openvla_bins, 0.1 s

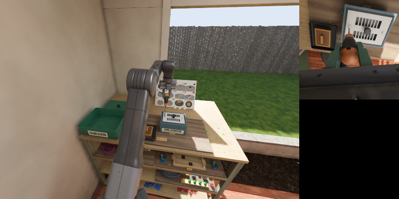R 123 -21 853, 0 86 51, 100 -4 7, 31. Camera 1577, 0 -86 -52

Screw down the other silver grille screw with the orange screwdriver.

127 128 128 128 90 105 49
